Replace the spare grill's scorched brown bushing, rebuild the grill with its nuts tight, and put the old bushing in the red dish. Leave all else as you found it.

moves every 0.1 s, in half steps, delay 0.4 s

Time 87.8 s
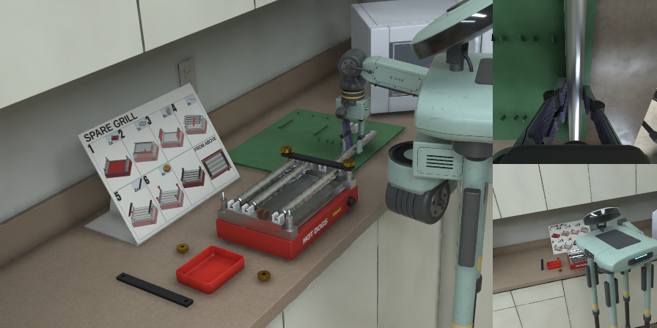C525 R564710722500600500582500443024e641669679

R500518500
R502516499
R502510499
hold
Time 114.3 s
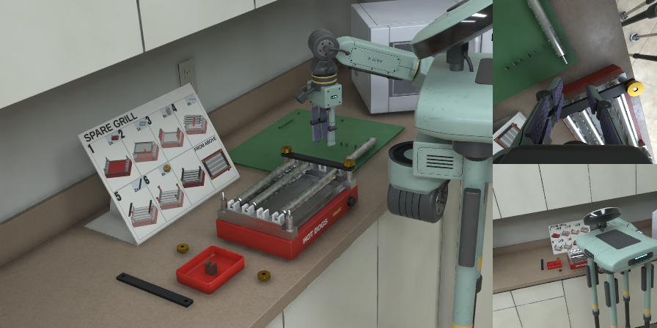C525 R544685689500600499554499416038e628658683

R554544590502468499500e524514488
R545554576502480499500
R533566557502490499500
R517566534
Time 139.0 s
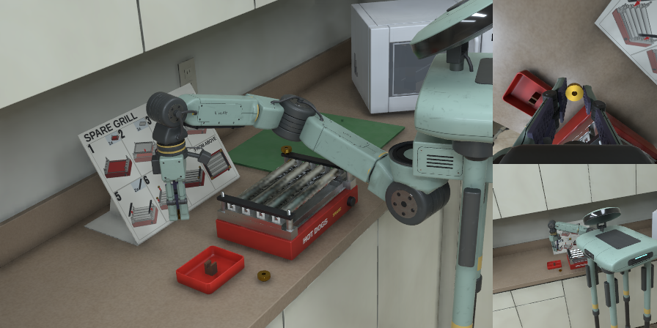C525 R451690617499600500492500600026e521660666

R572500540501478497500
R546508525501482497500e538508532
R523514514499486498500e524500517
R508512504e513498506
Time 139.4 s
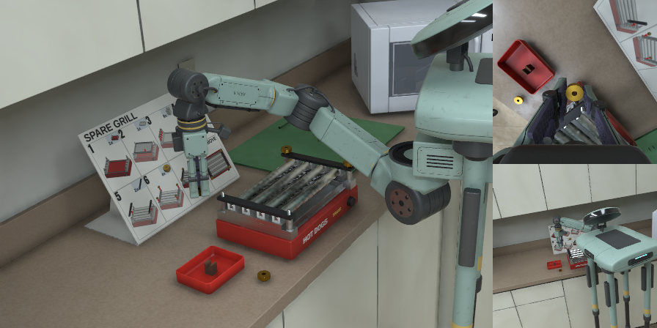C525 R466684625499600500475500597026e533660677

hold
R502500499
hold
hold
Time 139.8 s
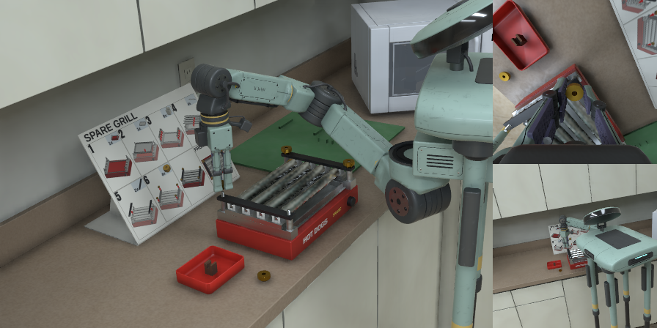C525 R474686630500600500464500593026e539661682

R498504501
R498508501
R500512500
R502514499
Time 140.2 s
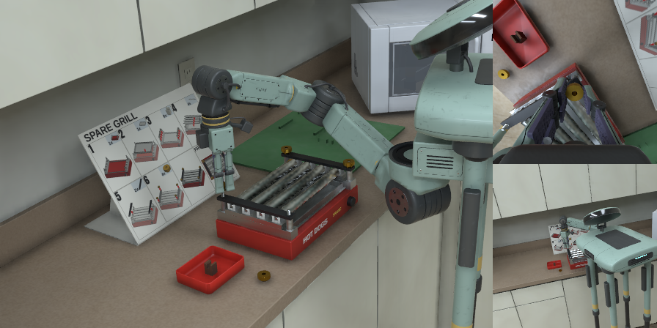C525 R474686630500600500464500593026e539661682

R500514500
R500512500500506500500
R500506500500546500500
R503502501500588500500
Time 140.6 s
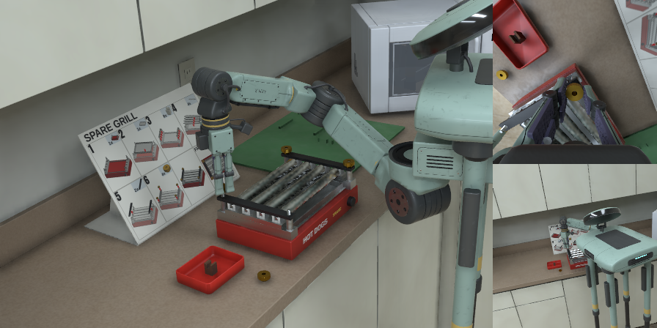C525 R474688630500600500464500593026e539662683

R503502501499614498500
R502502499499620498500e527454493
R502502499500618500500
R502502499500618500500e517470495
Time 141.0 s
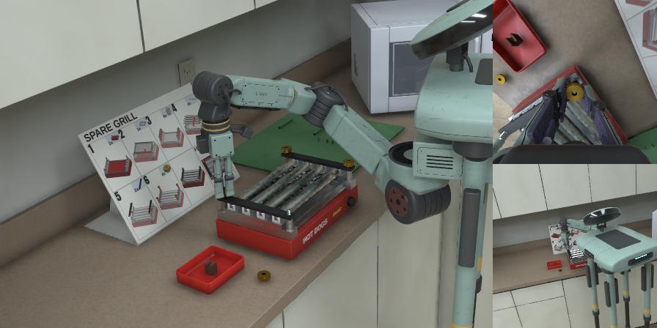C525 R474689630500600500483500599025e541660683

R502502499500618500500e510484497
R502502499499616498500e500500500
R502502499499620498500e502500499
R500502500500618500500e501504502
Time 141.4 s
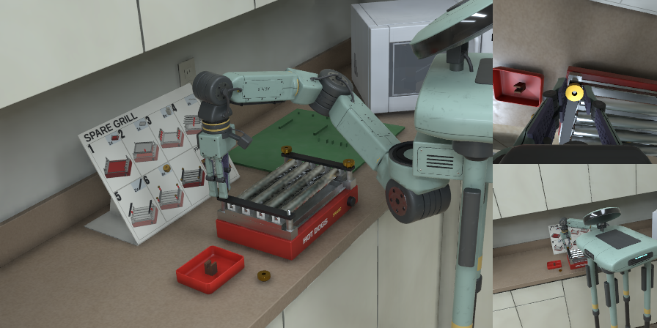C525 R474689630500600500562500578025e545652681

R500502500500618500500e498504501
R500502500500618500500e500500500
R500502500500618500500e498504501
R500502500500620500500e500500500
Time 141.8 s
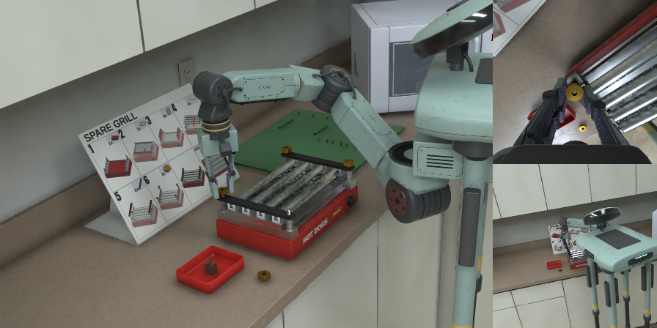C525 R474689630500600500600500506026e546651681

R500502500500618500500e498502501
R500502500500620500500e498502501
R500502500500620500500e500500500
R500500500500618500500e498504501
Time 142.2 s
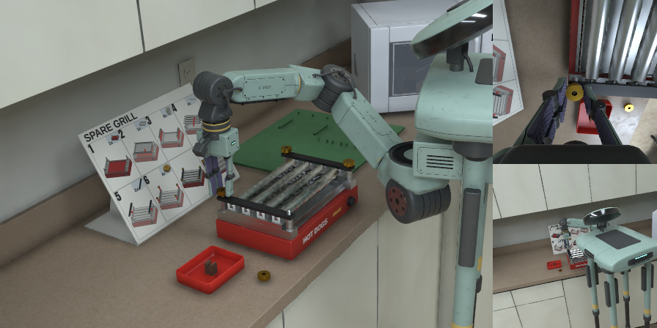C525 R474690630500600500572500430026e545651681

R498500501500618500500e504494499
R498500501500620500500e500498500
R501500502500618500500e502496499
R501500502500618500500e501502502
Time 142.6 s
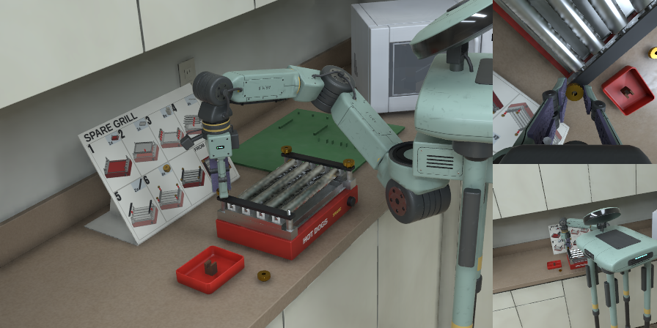C525 R474690630500600500497500400026e545651681

R501500502500620500500e500502500
R501500502500618500500e502498499
R501500502500618500500e500500500
R501500502500612500514e504494499
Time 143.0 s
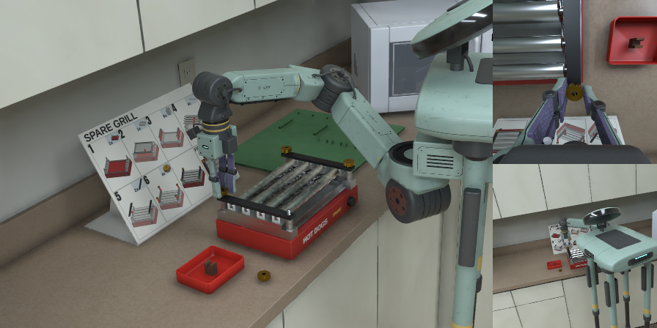C525 R474690630500600500423500436026e545651681

R501500502500572500510
R501500502500530500500
hold
hold
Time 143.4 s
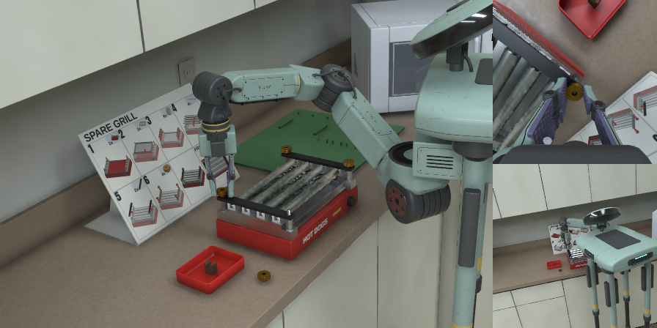C525 R474690630500600500401500513026e546651681

hold
hold
hold
R500500500500454500500
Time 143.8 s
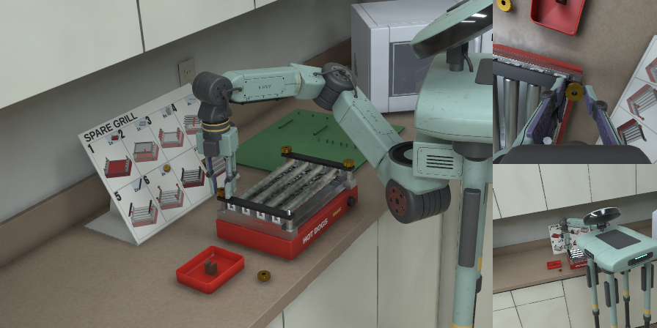C525 R474690630500600500406500535036e546650680

R499500498500408500500
R499502498500386500500
R499500498500384500500e474548510
R500500500500380500500
R500502500500382500500e490518503
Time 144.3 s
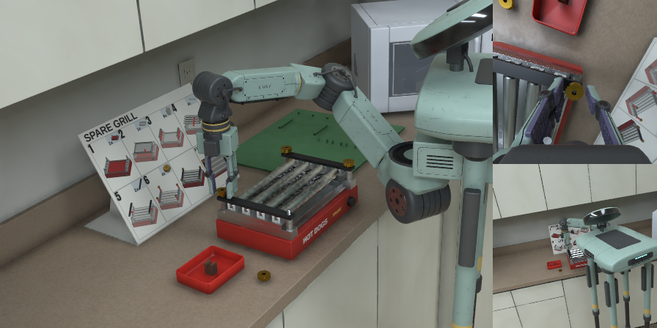C525 R474690630500600500401500515036e545653681

R502502499500382500500e504492499
R502498499501384502500e504492499
R501500502500384500500e502498499
R501502502500382500500e498504501
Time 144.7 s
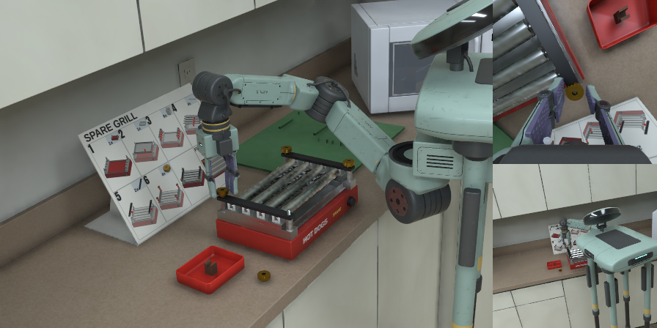C525 R474690630500600499423500436036e540661683

R500500500500384500500e500500500
R502498499500380500500e498502501
R500500500500380500500e504494499
R500500500500380500500
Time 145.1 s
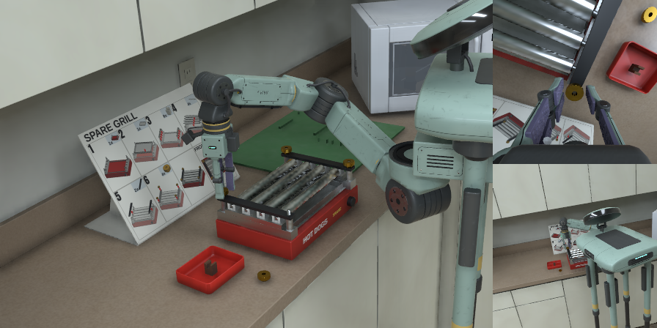C525 R474690630500600500494500400036e541660683

R500500500500382500500e503498501
R500500500500384500500e501504502
R501500502501384502500e504494501
R500502500500384500500e501502502
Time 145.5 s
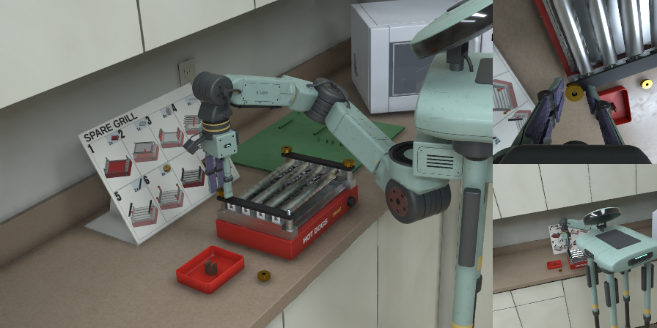C525 R474690630500600500571500430036e541660683

R498500501500380500500e504492499
R500500500500380500500e498504501
R501500502500382500500e500500500
R500500500500382500500e498504501
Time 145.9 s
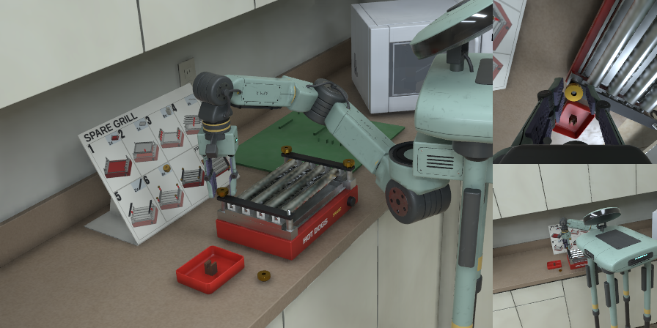C525 R474690630500600500600500505036e541660683

R498500501500382500500e499498498
R498500501500388500500
R500500500500430500500
R500500500500470500500
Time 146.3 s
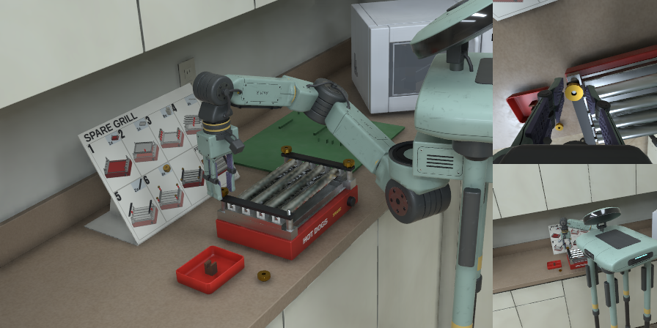C525 R474690630500600500563500577036e541660683

hold
R500500500500500500464
hold
hold
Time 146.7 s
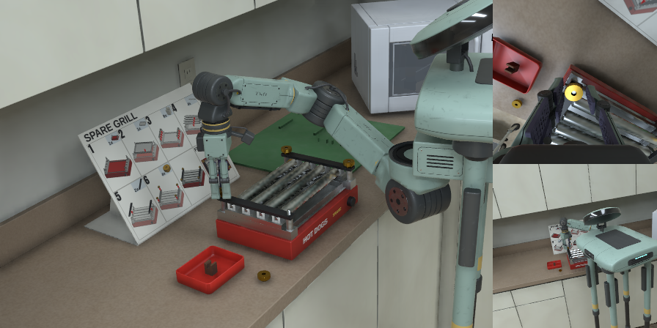C525 R474690630500600500505500600036e539662683

hold
hold
hold
hold
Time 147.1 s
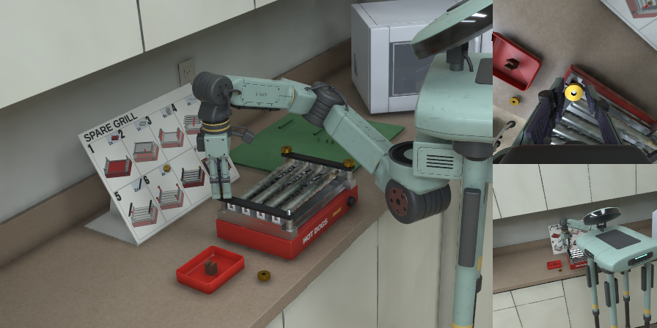C525 R474690630500600499505501600027e539662683

hold
R501500502500508500500
R501500502500546500500
R501500502500590500500e522462495
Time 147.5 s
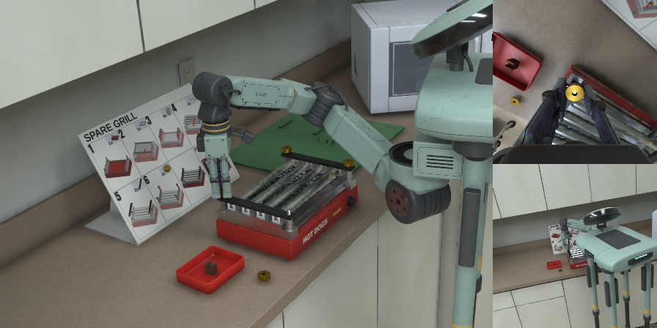C525 R474690630500600499505501600026e539662683

R501500502500616500500
R501500502500620500500
R500500500500622500500
R500500500500622500500e510476493
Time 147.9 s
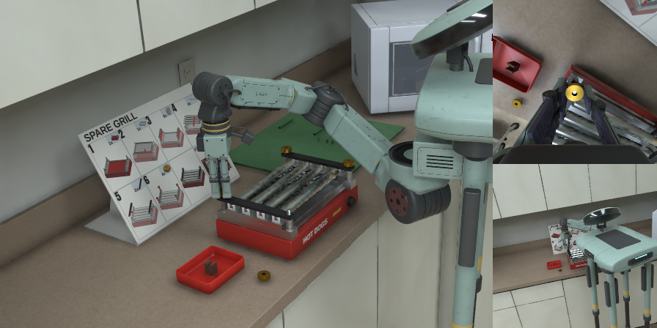C525 R474690630500600499524501597026e541659683

R500500500500620500500e499496498
R500500500499620498500e500500500
R500500500499618498500e497502499
R500500500499620498500e499498498
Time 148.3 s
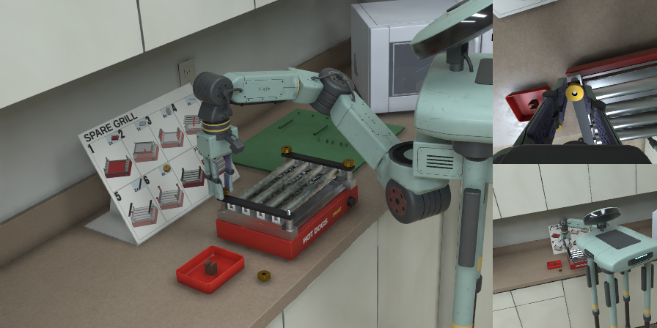C525 R474690630500600500588501547026e546651681

R500500500500620500500e498502501
R500500500500620500500e501494497
R500500500500618500500e499496498
R500500500500618500500e499498498
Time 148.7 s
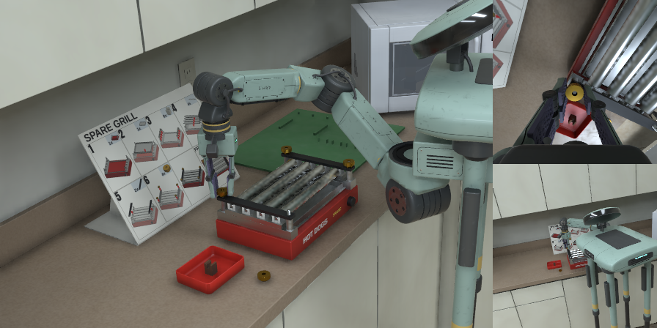C525 R474690630500600500594500466026e545652681

R500500500499620498500e499498498
R500500500499620498500e497502499
R500500500500620500500e500500500
R500500500500620500500e498502501
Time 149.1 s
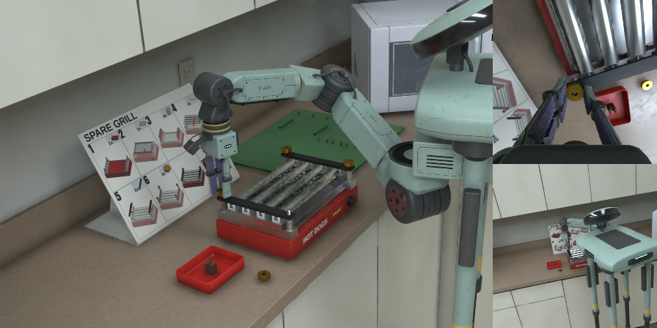C525 R474690630500600500537500407026e546651681

R498500501500618500500e498502501
R499500503500618500500e500498500
R501500502500618500500e499504503
R501500502500618500500e503500501
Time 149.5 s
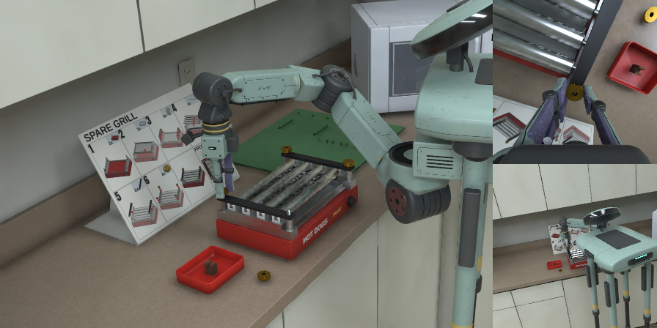C525 R474690630500600500456500410026e545651681

R501500502500618500500e500500500
R501500502500610500514
R501500502500572500510
R501500502500530500500e503494497
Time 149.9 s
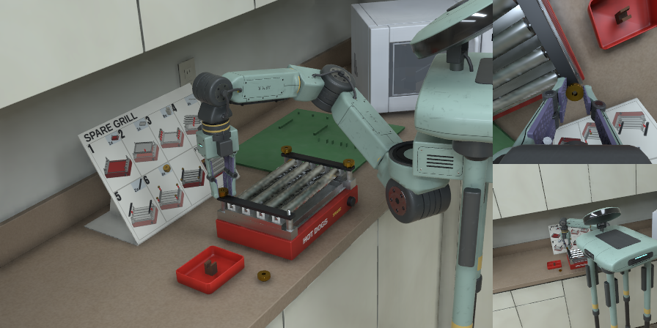C525 R474690630500600500404500473026e545651681

hold
hold
R500498500500500500500
hold
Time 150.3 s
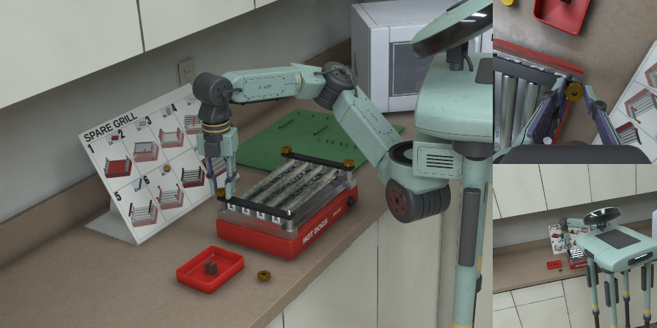C525 R474690630500600500406500534034e547649680

R500500500
hold
R500500500500492500500
R499500498500454500500
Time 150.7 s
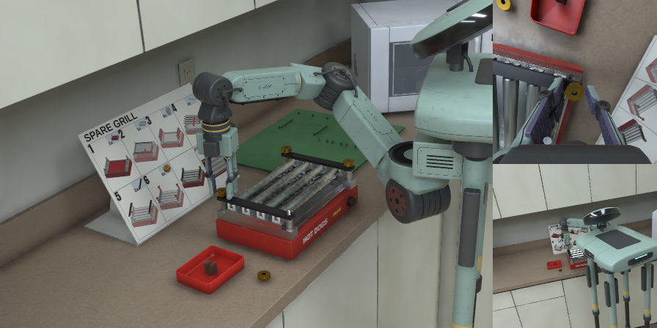C525 R474690630500600500406500535036e547649680

R499500498500410500500
R499502498500386500500
R499500498500382500500
R500500500500384500500
R500500500500382500500e489520504
